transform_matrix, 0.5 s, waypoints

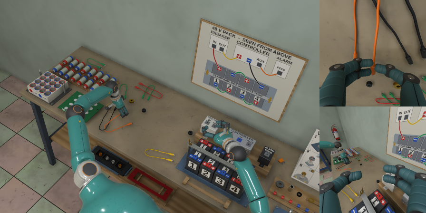R 598 -97 327, 56 79 -24, 82 -58 0, 42, tips 0 -30 129, 12 29 131, -12 29 130. L 609 449 42, 15 -19 -97, 39 91 -12, 4, tips 0 12 130, 12 -7 130, -12 -10 131. Base. Camera -490 -414 1603, 60 33 -73, 54 -84 5
right matrix: 0.144 0.817 0.559 0.598 0.195 -0.577 0.793 -0.097 0.970 -0.005 -0.242 0.327; gripper: 0.042; thumb: 0.000 -0.030 0.129; index: 0.012 0.029 0.131; middle: -0.012 0.029 0.130
left matrix: -0.907 0.392 0.153 0.609 0.363 0.913 -0.189 0.449 -0.214 -0.115 -0.970 0.042; gripper: 0.004; thumb: 0.000 0.012 0.130; index: 0.012 -0.007 0.130; middle: -0.012 -0.010 0.131
base: 0.000 0.000 0.000

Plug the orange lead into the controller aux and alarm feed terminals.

right matrix: 0.143 0.822 0.552 0.597 0.196 -0.570 0.798 -0.088 0.970 -0.006 -0.243 0.327; thumb: 0.000 -0.030 0.130; middle: -0.012 0.029 0.131
left matrix: -0.522 0.801 0.292 0.610 0.762 0.592 -0.263 0.448 -0.384 0.086 -0.920 0.173; gripper: 0.000; thumb: 0.000 -0.006 0.117; index: 0.012 0.006 0.122; middle: -0.012 0.006 0.122
